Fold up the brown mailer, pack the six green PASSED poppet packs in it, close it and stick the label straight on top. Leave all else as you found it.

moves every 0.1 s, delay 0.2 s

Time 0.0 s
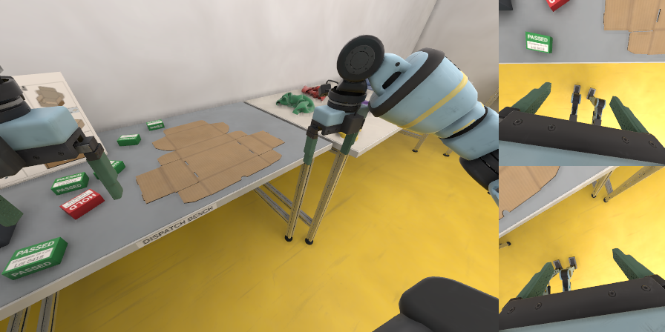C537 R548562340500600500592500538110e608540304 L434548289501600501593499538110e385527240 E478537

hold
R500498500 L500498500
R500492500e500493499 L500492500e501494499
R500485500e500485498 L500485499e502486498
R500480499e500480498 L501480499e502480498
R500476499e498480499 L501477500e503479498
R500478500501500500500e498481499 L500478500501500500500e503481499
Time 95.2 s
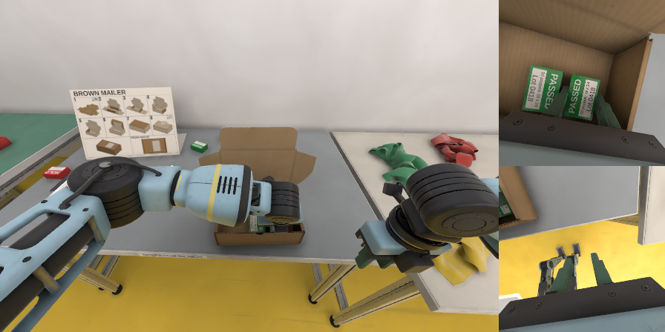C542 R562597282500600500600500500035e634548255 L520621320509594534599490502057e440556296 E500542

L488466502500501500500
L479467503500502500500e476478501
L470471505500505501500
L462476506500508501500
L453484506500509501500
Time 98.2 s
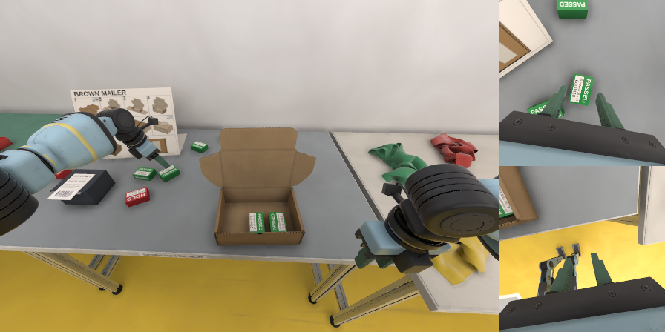C542 R562598282500600500600500500035e634548255 L414610377523594525573500432055e395552287 E500542

L503533502500501500500
L503536501e511515504
L501528501
L500516500
hold
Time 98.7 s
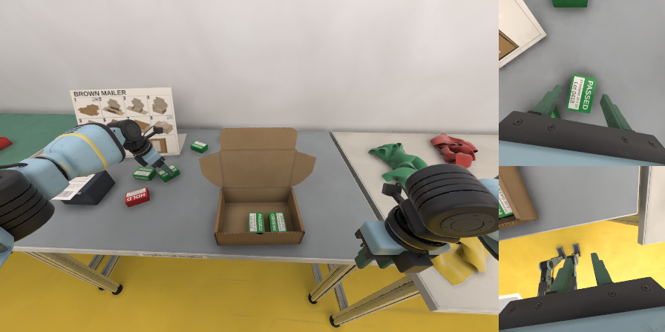C542 R562598282500600500600500500035e634548255 L415622378523594524573500431073e400558288 E500542

hold
hold
L499501500500500500463
hold
L500500500
hold
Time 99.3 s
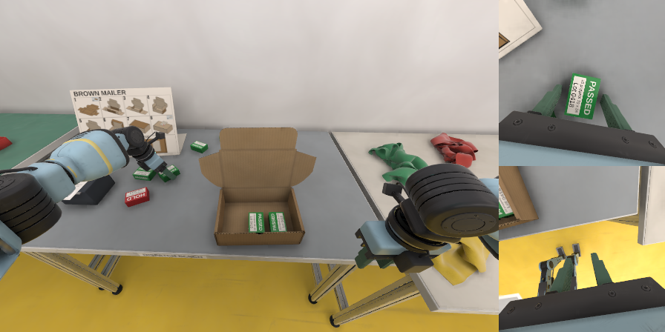C542 R562598282500600500600500500035e634548255 L415625378523594525573500431062e400559288 E500542

hold
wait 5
L500497500
L500486500
L500474500
L500468500
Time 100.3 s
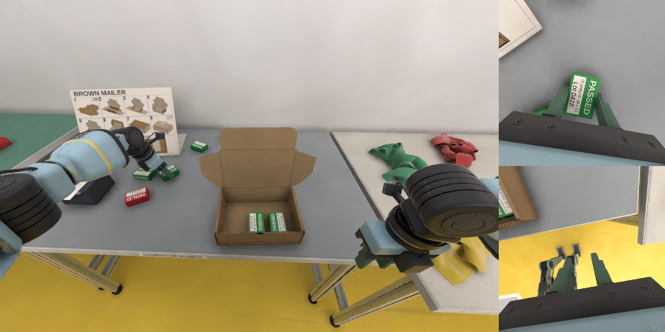C542 R562598282500600500600500500035e634548255 L415624378523594525573500431048e399558288 E500542

L500470500
L500481500
hold
hold
hold
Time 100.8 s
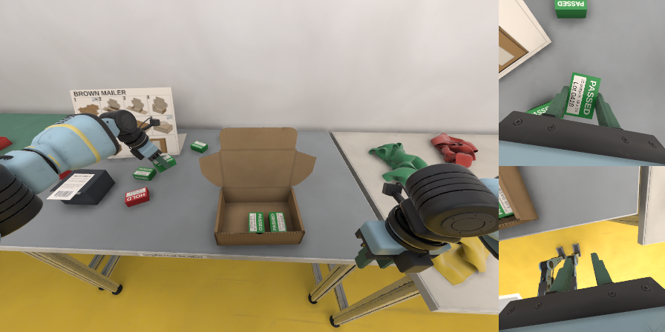C542 R562598282500600500600500500035e634548255 L415611378523594525573500431048e396552287 E500542

L509497490500497500500
L517495480500494501500e473491485
L519494475501493501500
L523493470500493500500
L528491465500491501500
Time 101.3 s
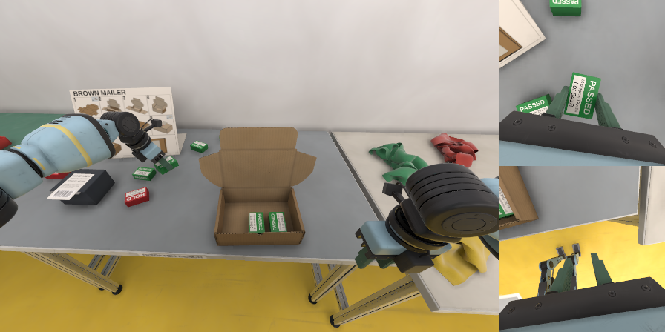C542 R562597282500600500600500500035e634548255 L421609371520594527578502437048e388549282 E500542

L532491460500489501500
L534490458500489501500
L535491457500489501500e493489494
L535490457500488501500
L534490457500488501500
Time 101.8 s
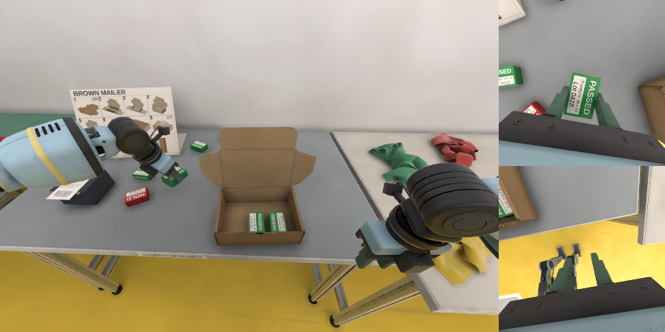C542 R562597282500600500600500500035e634548255 L440604347511594532590504456048e379544276 E500542

L534490457500488502500
L535490459500489502500
L537490462500489501500e520491516
L539491468500488501500
L541494475500488502500
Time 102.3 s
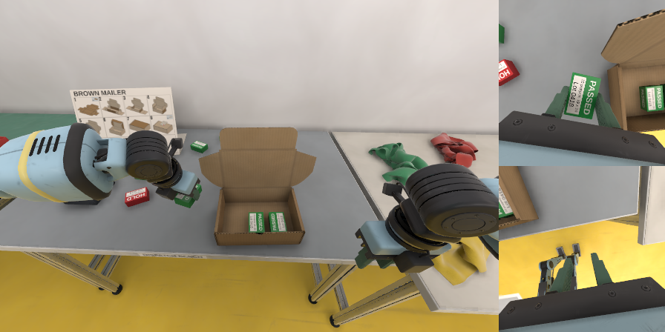C542 R562597282500600500600500500035e634548255 L457599326502594534596507474048e384540280 E500542

L543499483500488502500
L543506492500488502500
L539514499501490501500e546506519
L533524503501492501500e540511514
L524532504501495500500e531517509
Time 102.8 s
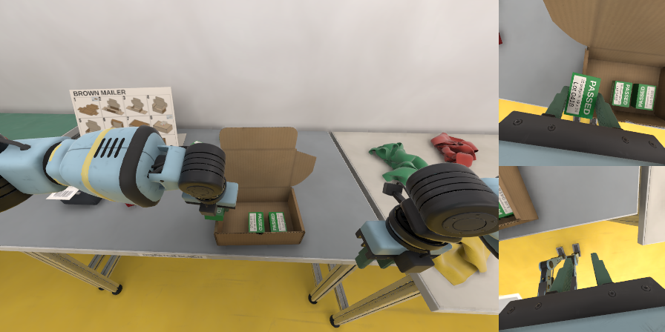C542 R562598282500600500600500500035e634548255 L480601319491594534599510496048e408541293 E500542

L515537502500498500500
L509536502
L505535500
L502526500
L500512500
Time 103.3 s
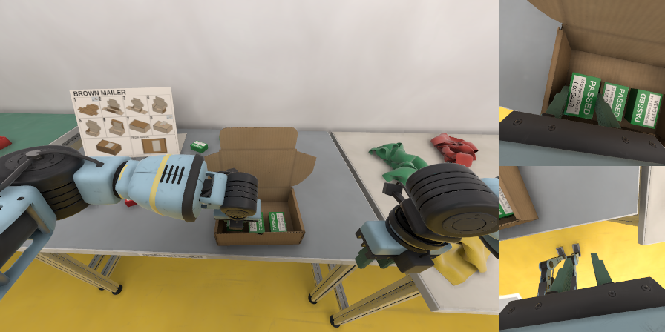C542 R562597282500600500600500500035e634548255 L488621320489594534599511501048e419552295 E500542

hold
L500500499
hold
L500498500500500500514
L500494500500500500507
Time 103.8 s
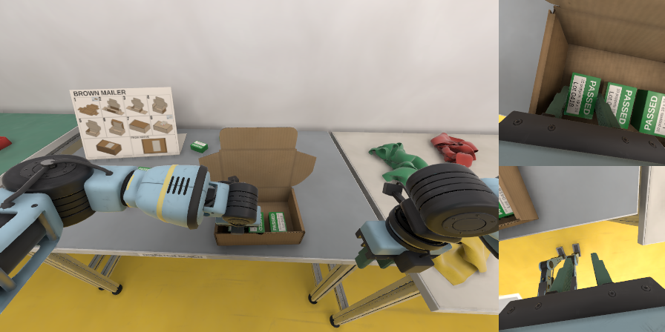C542 R562597282500600500600500500035e634548255 L488623320489593534599511501048e419554295 E500542

L499486500e499489501
L498476499e497483501
L497467496e494480500
L494462491499500500500e490479499
L490460485496502499500e485479497
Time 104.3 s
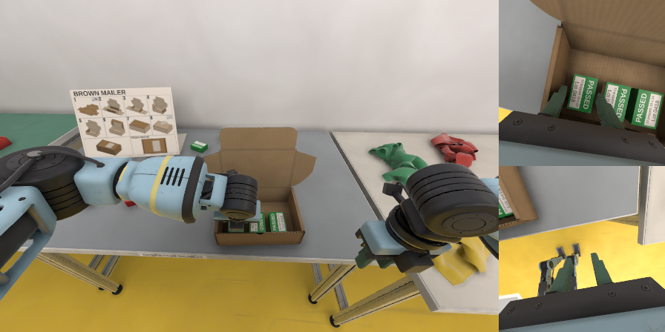C542 R562598282500600500600500500035e634548255 L488613319490593534599511501055e417548296 E500542

L486461478490506498500e478480494
L482463471486508498500
L478466465484508498500
L476468461484509497500
L475468459484509497500
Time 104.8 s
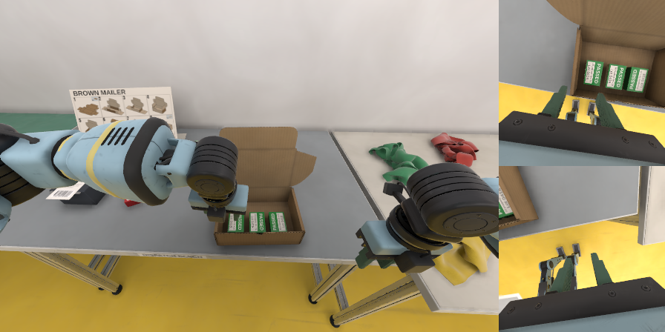C542 R562597282500600500600500500035e634548255 L479592305495598517599506489055e405537291 E500542

L479474467487507498500
L489487483493504499500
hold
hold
hold
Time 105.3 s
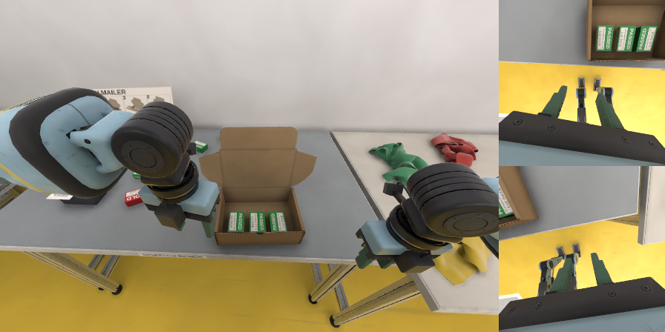C542 R562597282500600500600500500035e634548255 L471581292500600500598500478055e394535286 E500542

hold
hold
B504497500
B512491499
B521483497
B529477496
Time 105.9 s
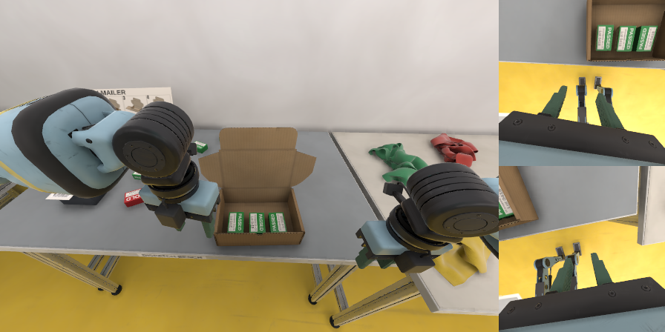C542 R562597282500600500600500500035e634548255 L471581292500600500598500478055e394535286 E500542

B535472496
B539469496
B541467496
B541468496
B538470496
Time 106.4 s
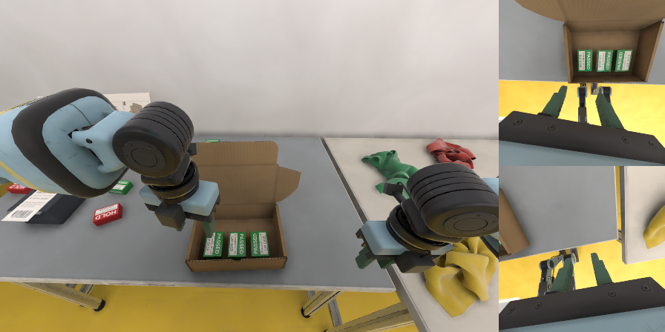C542 R562597282500600500600500500035e634548255 L471581292500600500598500478055e395535286 E500542

B533473496
B527478497
B519485498
B511492499
hold
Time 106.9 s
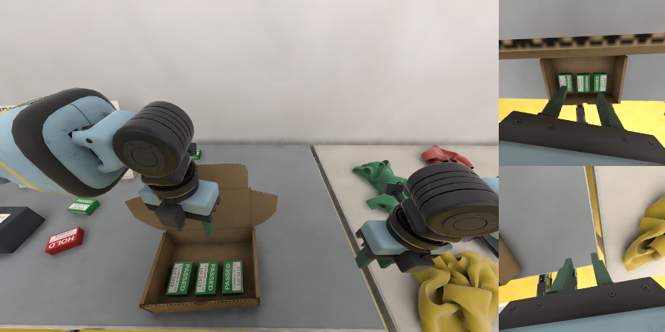C542 R562597282499600500600501501035e633548255 L471581292500600500598500478055e394535286 E500542

hold
hold
hold
hold
hold
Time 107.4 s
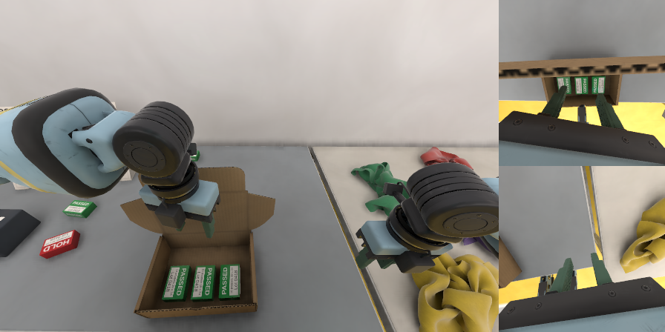C542 R562597282500600500600500500035e634548255 L471581292500600500598500478055e394535287 E500542

hold
L476507496500492500518
L453515493500483500500
L444517491500480500500
L444517491500480500500
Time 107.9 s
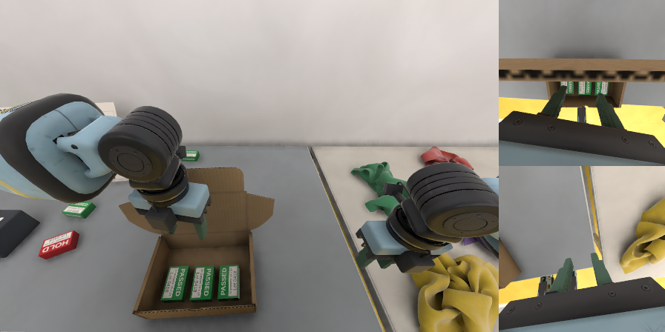C542 R562597282500600500600500500035e634548255 L461585291500600500600500491070e384537280 E500542

L445517491500480500500
L446517491500481500500e460506446
L445517491500481501500
L445516492500480501500
L447516496499480500500
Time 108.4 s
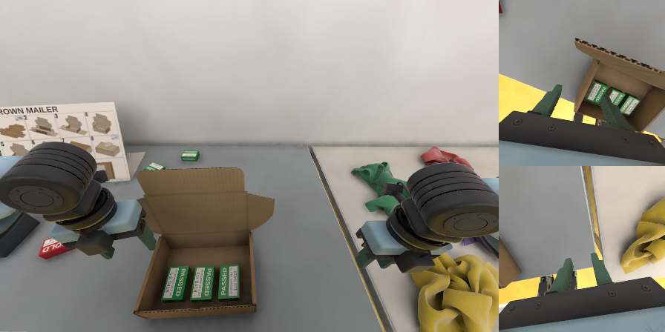C542 R562597282500600500600500500035e634548255 L430594286500600500596500528073e361543252 E500542

L448514501500481500500
L450513509500481501500
L453511517500480501500
L455510526500480500500
L457508534500481500500
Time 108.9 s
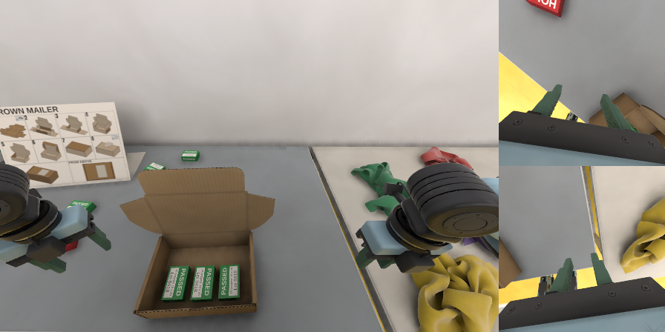C542 R562597282500600500600500500035e634548255 L402602289500600500579500562073e353544229 E500542

L459507538500481501500
L460506541501480501500
L460506542501480501500e505500522
L460506542500481501500
L460505543500481501500
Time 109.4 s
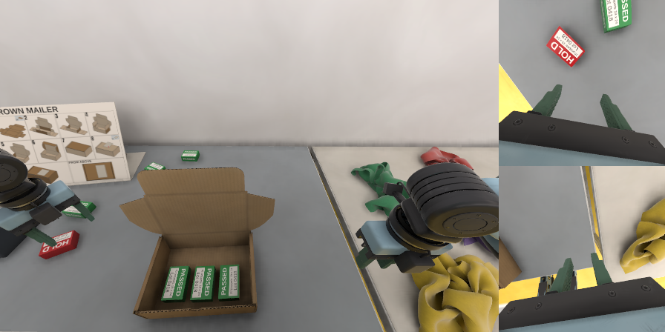C542 R562597282500600500600500500035e634548255 L379606309500600500550500587073e355545236 E500542

L460506542501481500500
L462506540501481501500
L465505537501482501500
L477503526501488501500
L492501512
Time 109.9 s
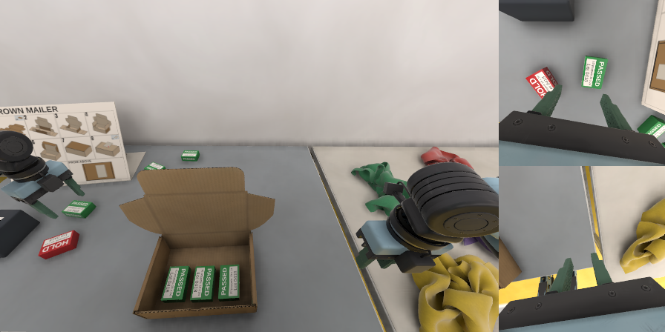C542 R562597282500600500600500500035e634548255 L357609330501600500516500599073e362547254 E500542

L500500503
hold
hold
L500512501500501500500
L499528500
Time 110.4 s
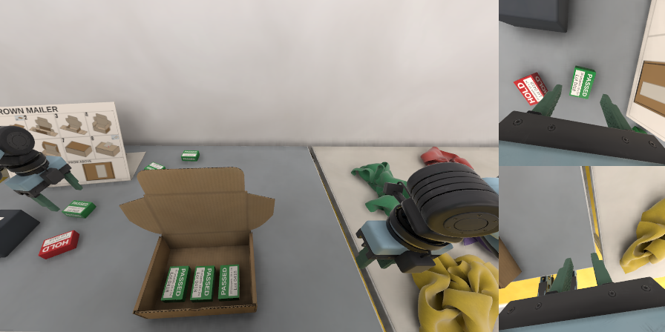C542 R562597282500600500600500500035e634548255 L355609333500600500512500599073e364548257 E500542

L499535500500501500500e504509504
L499531500
L500519500
L500508499
L500501500
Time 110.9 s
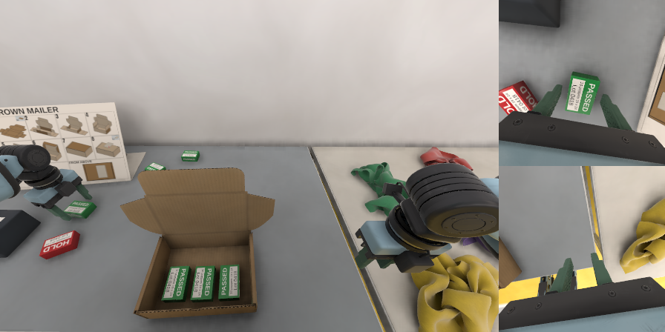C542 R562598282500600500600500500035e634548255 L354625333500600500514500599073e365553259 E500542

hold
L500500500500500500463
hold
hold
hold
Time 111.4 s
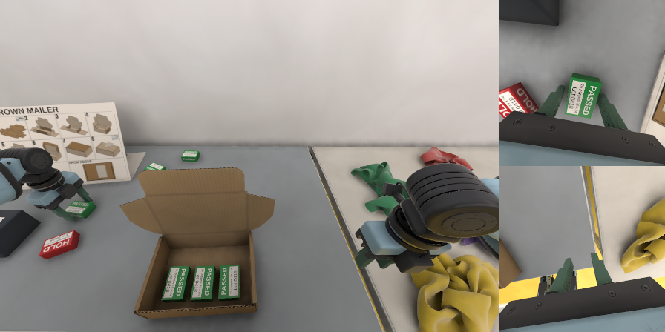C542 R562598282500600500600500500035e634548255 L354625333500600500514500599049e365553259 E500542

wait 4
L500499500
L500490500
L500477500
L500469501
L500468500
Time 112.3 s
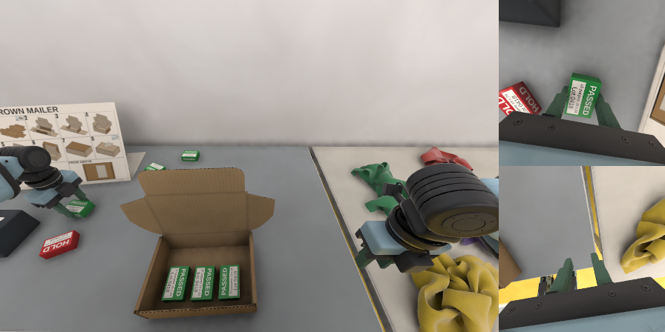C542 R562598282500600500600500500035e634548255 L354620333500600500514500599048e365551258 E500542

L501478500
L500491500
hold
hold
L517495487500506500500
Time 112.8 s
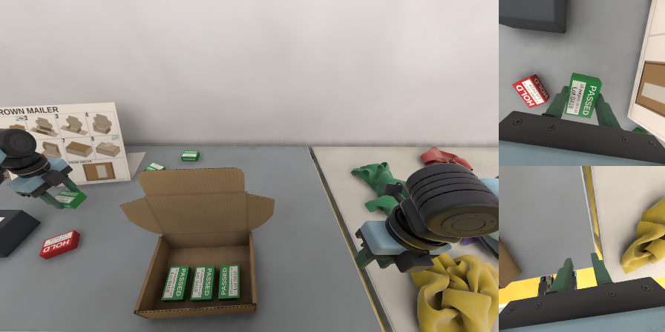C542 R562598282500600500600500500035e634548255 L354611333500600500514500599048e364548257 E500542

L533490473500513500500
L540487466500516500500
L542487465499516499500
L543487465499516499500
L543488465499517499500
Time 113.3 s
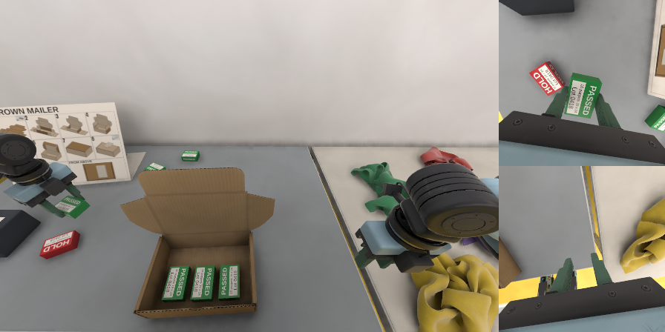C542 R562598282500600500600500500035e634548255 L370606320499600500535500594048e357547244 E500542

L543488464500517499500
L542487464500516499500
L543487465499516499500
L543488466499517500500
L544489468499517500500e499496500
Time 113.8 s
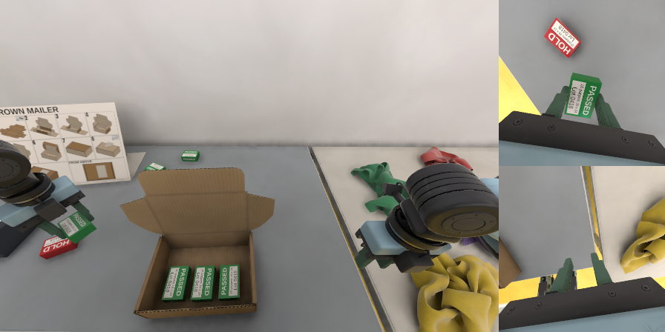C542 R562598282500600500600500500035e634548255 L393600301500600501562500579048e354545234 E500542

L546491471499517499500e502494509
L548495477499517499500
L550498482500516499500
L553500486500516500500
L554503490500517500500
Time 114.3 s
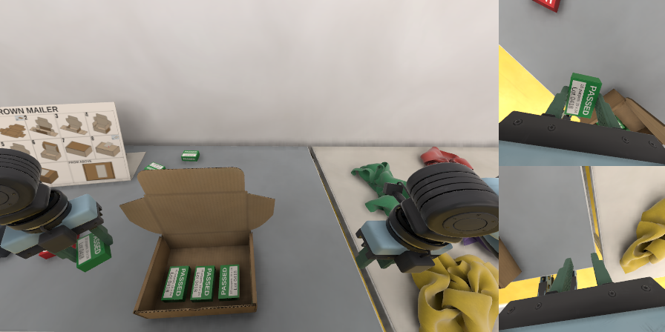C542 R562597282500600500600500500035e634548255 L419596287500600500583500555048e356543241 E500542

L555505493499517499500
L555505493499516499500e534502553
L555504494500516500500e540501553
L555505494500517500500e545502550
L555505494500517499500e551504545
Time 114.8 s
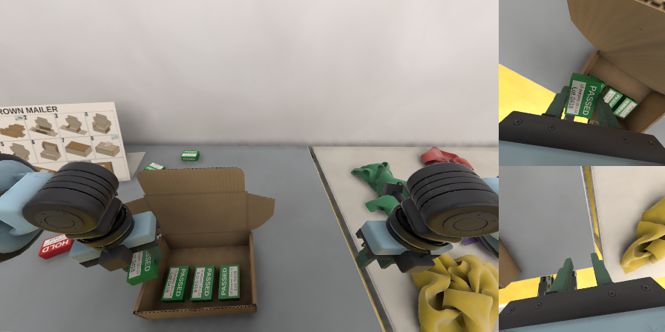C542 R562597282500600500600500500035e634548255 L449598282499600500596501527048e373544270 E500542

L554505495500516499500e552504539
L536503496500510499500
L513501498
hold
L499499500500500500500
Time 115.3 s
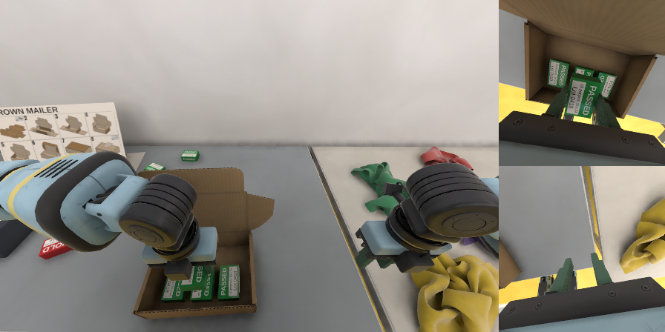C542 R562598282500600500600500501035e634548255 L470601280500600500600500505048e393546286 E500542

hold
L500501500
L501516501
L502534502
L502537502
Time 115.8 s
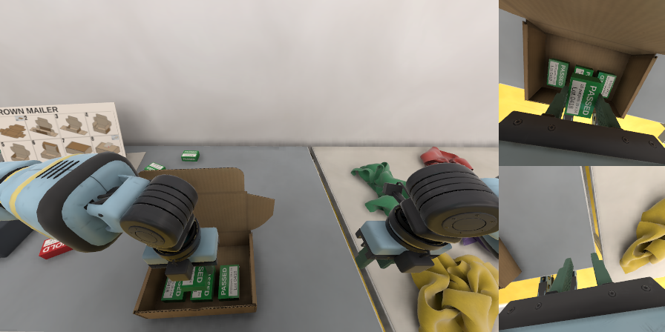C542 R562597282500600500600500500035e634548255 L471604280500600500600500505048e394548286 E500542

L501530501
L500517500
L499506499
L500500500
hold
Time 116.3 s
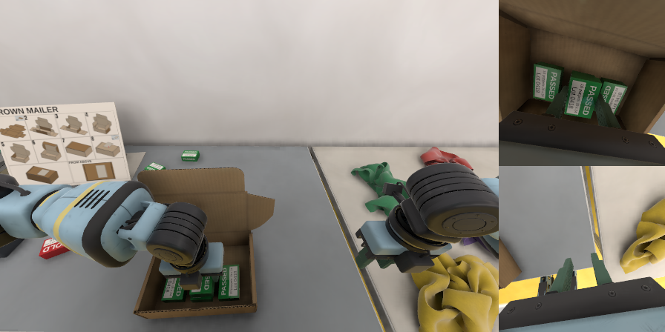C542 R562597282500600500600500500035e634548255 L471617281500600500600500505048e394556286 E500542

L500499500500500500515
L500494500500500500507
L500486500
L494480502e493484499
L485477504
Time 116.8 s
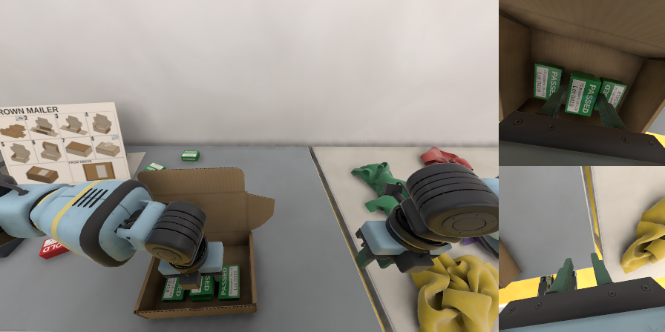C542 R562597282500600500600500500035e634548255 L471614281500600500600500505055e394555286 E500542

L475476507501502500500
L466477510502504499500
L456482512503505499500
L449487514503505499500
L446491515503506499500
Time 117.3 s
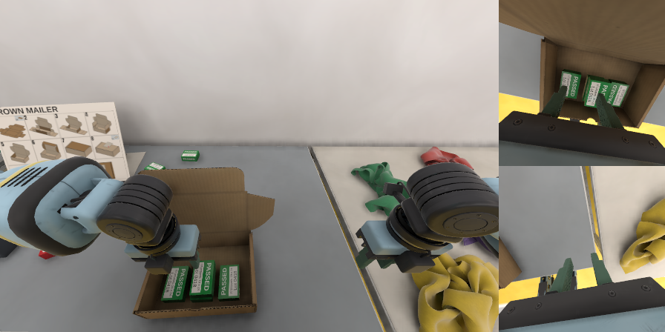C542 R562597282500600500600500500035e634548255 L455602285501600503600499500055e378546275 E500542

L444492516503506500500
L443492516504505500500e469493448
L444492515504505500500
L444492515503505500500
L444492516503506499500
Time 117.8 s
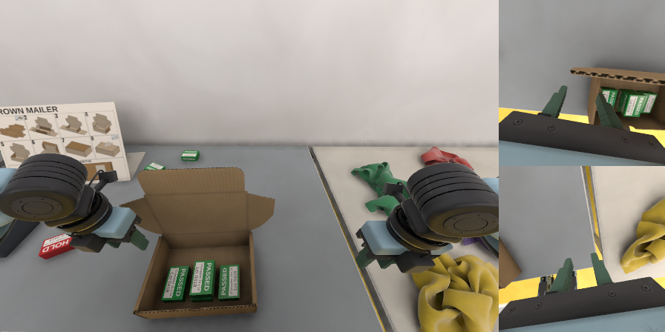C542 R562597282500600500600500500035e634548255 L425597294503600509599498489055e358543246 E500542

L444492516503506499500
L444492516503505500500
L445493516504505500500
L446493517504506500500
L454495521503506500500
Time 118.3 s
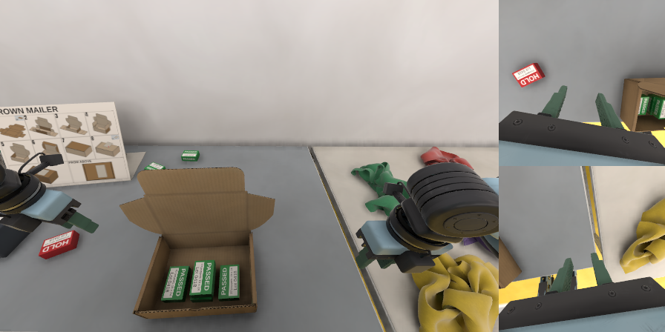C542 R562597282500600500600500500035e634548255 L394592302507599514598497479055e353543227 E500542

L464498526503505500500
L479502534504505500500
L492506540504506500500
L504511546503506500500e509499539
L514514552503505500500
